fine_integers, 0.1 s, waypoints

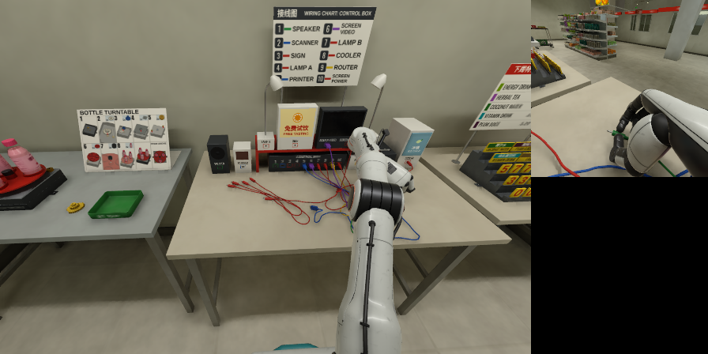R 687 -454 42, 23 -46 -86, -89 -45 0, 0, tips 24 52 155, 27 78 157, 9 63 90, -14 61 81, -31 58 73. Base. Head -3 37. Camera 29 151 622, 80 -4 -60, -5 -100 0
68662,-45403,4165,23766,-14565,6479,0,2438,5160,15466,2675,7773,15705,945,6326,9020,-1415,6056,8053,-3091,5846,7330,0,0,0,-513,6441

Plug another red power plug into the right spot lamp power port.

67849,-47131,3376,23327,-15100,6520,0,2510,5616,15325,2644,7365,15449,943,6370,9106,-1444,6111,8069,-3035,5848,7347,-12,6,0,-505,6495
